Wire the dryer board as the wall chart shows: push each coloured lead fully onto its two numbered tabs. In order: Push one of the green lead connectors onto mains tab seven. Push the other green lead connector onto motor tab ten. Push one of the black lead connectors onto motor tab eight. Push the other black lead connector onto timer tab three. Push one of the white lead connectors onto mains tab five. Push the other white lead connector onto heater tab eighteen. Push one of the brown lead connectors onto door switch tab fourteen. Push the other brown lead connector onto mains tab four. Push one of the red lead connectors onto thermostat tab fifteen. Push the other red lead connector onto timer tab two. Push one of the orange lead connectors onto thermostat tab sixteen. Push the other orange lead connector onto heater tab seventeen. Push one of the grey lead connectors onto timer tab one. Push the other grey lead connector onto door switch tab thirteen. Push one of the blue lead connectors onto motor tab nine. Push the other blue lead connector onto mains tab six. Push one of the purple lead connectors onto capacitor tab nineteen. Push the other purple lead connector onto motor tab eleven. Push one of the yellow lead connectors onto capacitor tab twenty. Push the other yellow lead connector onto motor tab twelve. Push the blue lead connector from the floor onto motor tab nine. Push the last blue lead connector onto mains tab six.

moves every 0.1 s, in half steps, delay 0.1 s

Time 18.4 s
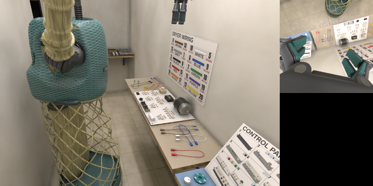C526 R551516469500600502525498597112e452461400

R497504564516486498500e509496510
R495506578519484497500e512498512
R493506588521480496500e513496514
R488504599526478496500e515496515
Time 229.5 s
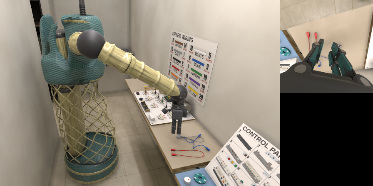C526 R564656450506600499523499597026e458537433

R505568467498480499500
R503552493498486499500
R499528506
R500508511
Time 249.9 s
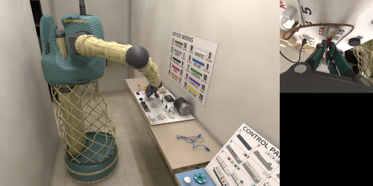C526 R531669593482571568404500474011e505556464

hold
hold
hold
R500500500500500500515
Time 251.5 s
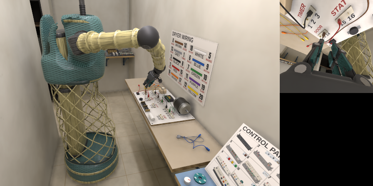C526 R527652604461584536433501426026e518535486

R482500558491422485500
R484504558494424484500
R483504560496422483500
R484504558498422484500
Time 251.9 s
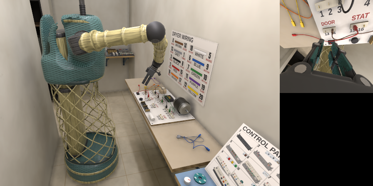C526 R524652616459591507485500401026e529532512

R484504558501424483500
R484506558503424484500
R484506556506424485500
R486506559508424486500
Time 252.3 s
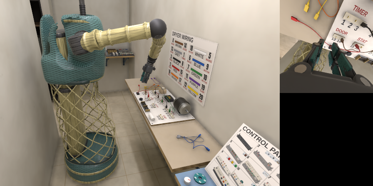C526 R520654629472595487542500409026e534530536

R486504559511424485500
R486506559512422488500
R484506558513424490500
R484510556514424493500
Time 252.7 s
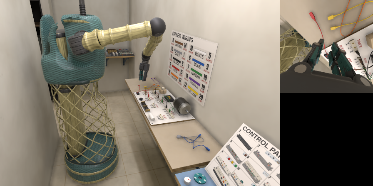C526 R517655642490598483585500448026e535529552

R487516555515422496500
R488528547514426497500
R492546534511434500500
R495554517506448501500
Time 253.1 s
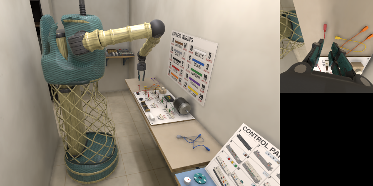C526 R515660653500600491600500502026e535532561

R499548508504464500500
R499532502502480501500
R498514499500492500500
hold
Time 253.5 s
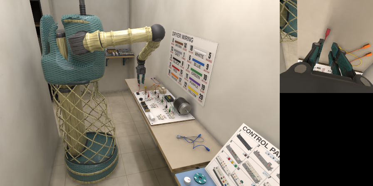C526 R514669655502600493597500525026e536540564

hold
hold
R494514504500504500500
R487528510500508500500
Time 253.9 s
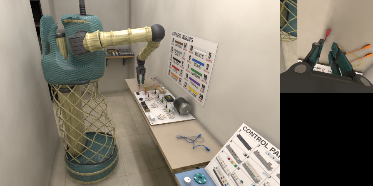C526 R514669655502600493597500525026e536540564

R484534513500510500500
R486532512500510500500
R491526507
R495522502
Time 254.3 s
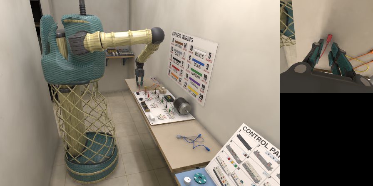C526 R511676657501600493598500519026e536545569

R500518500
R500512500
R500506500
hold
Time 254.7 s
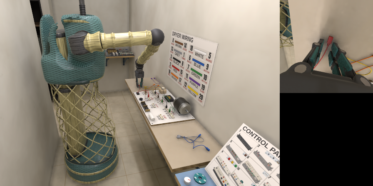C526 R511679657501600493598500519026e536547570

R500506500500500500490
R500506500500500500490
R500506500498500499490
hold
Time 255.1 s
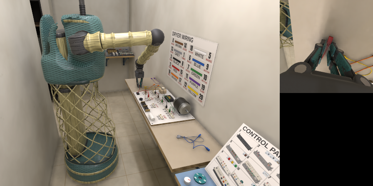C526 R511679657501600494598500519014e537548569

R500504500500500500497
hold
R500504500498502499497
hold
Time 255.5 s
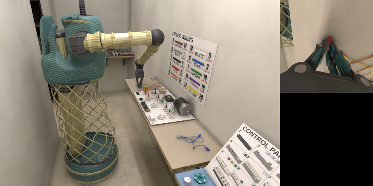C526 R511679657501600494598500519011e537548569

hold
hold
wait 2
R502494494498498499500
R505480489496498498500
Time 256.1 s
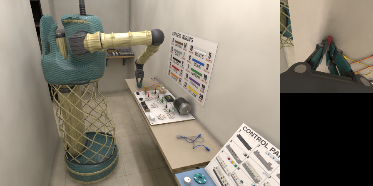C526 R511679657501600493598500518011e537548570

R507458479494498498500
R508436466490496498500
R513412454487496499500
R517394446486494498500
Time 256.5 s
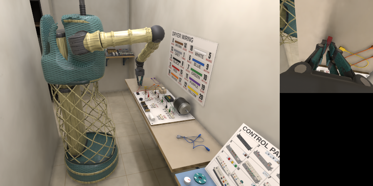C526 R512671653503599489598499520011e536540567

R522388440482494497500
R528390434480494496500
R542396429476496494500
R556408424473498493500
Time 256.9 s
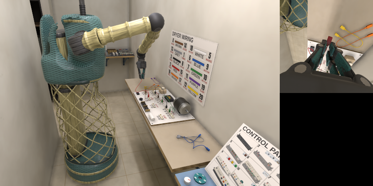C526 R517648640506597478597499525011e532520557

R570420419470498494500
R579428417468498493500
R582434415466500492500
R582442415465502491500
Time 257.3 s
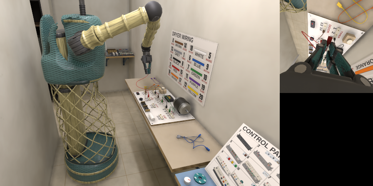C526 R531630622512591459596499527011e526505550

R575482426463500491500e494488519
R566530443464500489500
R542582474469500491500
R513614506477500492500
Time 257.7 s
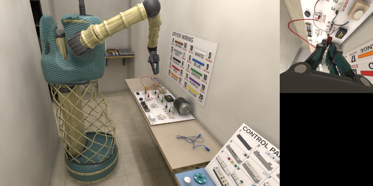C526 R547626606517577438597500526011e525502553

R496628520481498494500
R492622525485498496500
R491606527
R491582527496500498500
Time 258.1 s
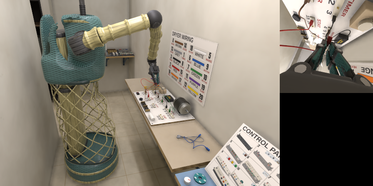C526 R548651609519566427597500526011e531521573

R492556523
R496532515501498498500
R497516507
hold
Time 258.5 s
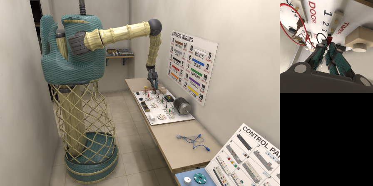C526 R547664613520564426597500526011e532533581

hold
hold
hold
R502508501
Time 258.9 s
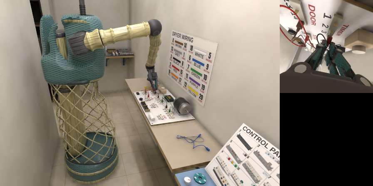C526 R546665614520565426596500526011e532533581

R503516499
R500516500
R499510502
R498506506
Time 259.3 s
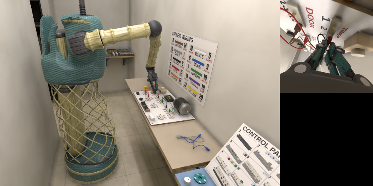C526 R547667614520565426596500526011e532535582

R499504508
R498502510
R496502514
R496502515
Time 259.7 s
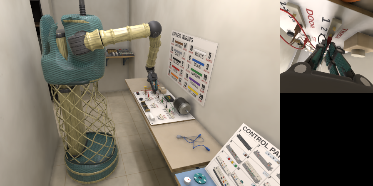C526 R546667614520564426597500526011e532536583

R496502515502500501507
R497502516
R498502514
R497502512
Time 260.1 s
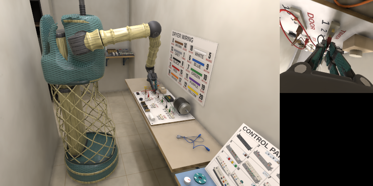C526 R546667616520564425597500526012e532536584

R497504512
hold
hold
hold
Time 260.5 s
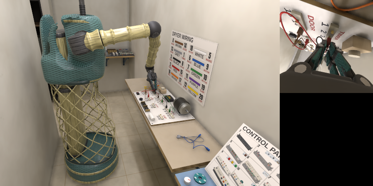C526 R546667617520564425597500526012e532537585

hold
hold
R500502504503500499490
hold
hold
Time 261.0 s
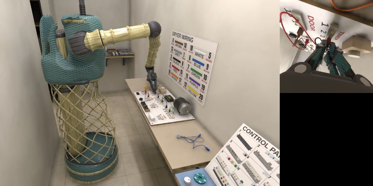C526 R546667617520564426597500526011e532537585

hold
hold
R499502506496500498500
R499502508490500498500
R499506506
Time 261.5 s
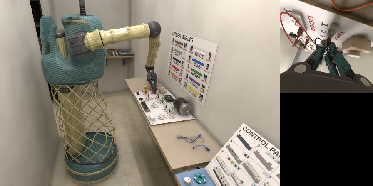C526 R546667617520563425597500526011e531537586

R498512504
R499516502
R500518500
R500520500
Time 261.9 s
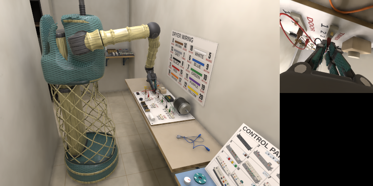C526 R545668618521559422597500526011e531539589

R500518500
R501524498
R503528499
R502502501500500500500
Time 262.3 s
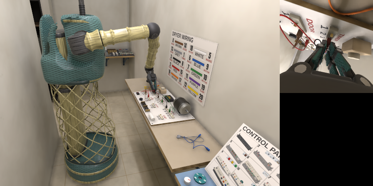C526 R545669618521559422597500526011e531540589

R502500501502500501500
hold
hold
hold
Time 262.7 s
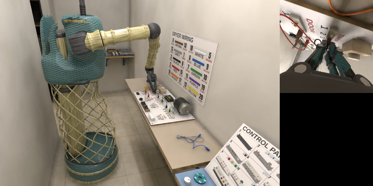C526 R545669618520559422597501526011e531540589

hold
R501500503
R501500503503498499500
hold
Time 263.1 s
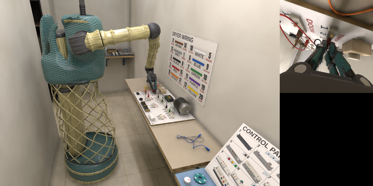C526 R545669618520559422597501526011e531540589

hold
R501498503
hold
hold
R500500500500500500500
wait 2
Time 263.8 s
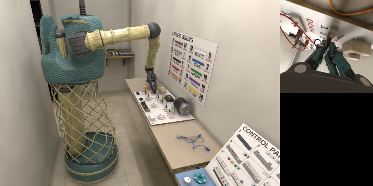C526 R545669618521560423596500526011e531539589

hold
R500500500500500500515
hold
hold
hold
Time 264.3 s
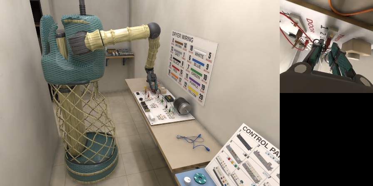C526 R545669618521560423596500526026e531539589

R498496504
R496486514501500498500
R493470527503500499500
R487450545510500502500
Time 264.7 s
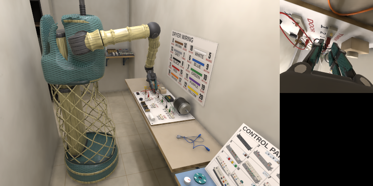C526 R545667620521560423596500527026e531538589

R486438553525500507500
R487438545546500513500
R491444537562502518500
R497452533568508518500
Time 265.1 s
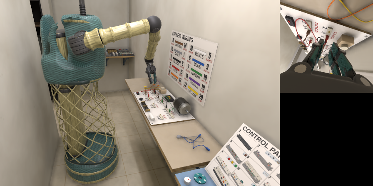C526 R542655630517578440596499526026e531528581

R505464544567520516500
R519480558559536510500
R526498570546552504500
R529516575530562500500
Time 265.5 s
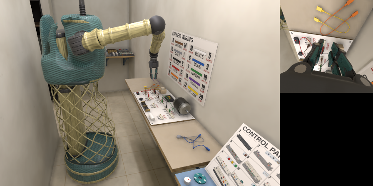C526 R544648641503598479600499507026e534526553

R529532575518568499500
R529548575512570497500
R529562565511562496500
R527576540506542496500
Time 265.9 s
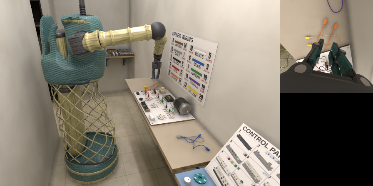C526 R551656656497600492591499458026e536536557

R522578520503526499500
R514558508503512499500
R507534503501506498500
R502514501501502498500
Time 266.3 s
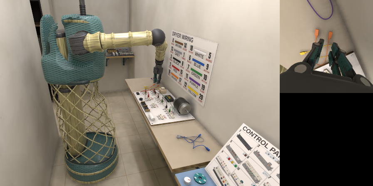C526 R555670661496600494582500443026e537547564

hold
hold
R504512502497490501500
R505522504497480503500
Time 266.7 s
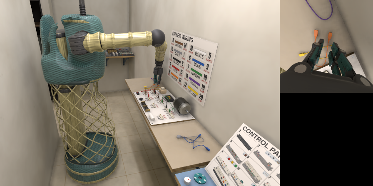C526 R555671661497600494583499444026e537548565

R504526506495474502500
R507524505495476502500
R503522503497486501500
R502522501
